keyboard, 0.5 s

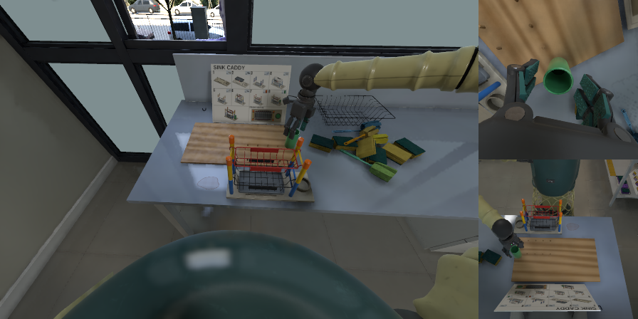R 253 468 574, 0 100 -1, 74 1 67, 76. Camera 577, 0 76 65, 100 0 0

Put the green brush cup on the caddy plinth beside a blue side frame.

> f9
